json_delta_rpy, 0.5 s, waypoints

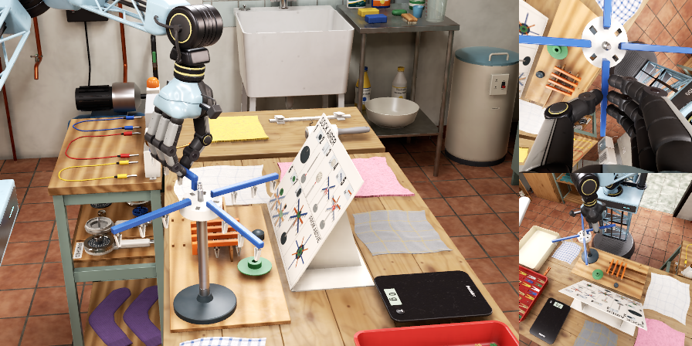R 539 61 1122, -16 -1 -99, -86 -50 14, 6, tips 0 -17 176, 30 12 178, 0 12 178, -30 13 178. Camera 499 -1281 1714, 14 90 -42, 99 -15 0

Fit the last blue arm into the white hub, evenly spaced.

{"arm": {"position": {"x": -4.3, "y": 1.9, "z": -13.5}, "rotation": {"roll": 0.6, "pitch": 0.4, "yaw": -0.7}, "grip": 0.00, "thumb": {"thumb_x": 0.0, "thumb_y": 22.1, "thumb_z": -10.1}, "index": {"index_x": 0.0, "index_y": -12.7, "index_z": -5.7}, "middle": {"middle_x": 0.0, "middle_y": -14.2, "middle_z": -6.2}, "ring": {"ring_x": 0.0, "ring_y": -11.1, "ring_z": -4.5}}}
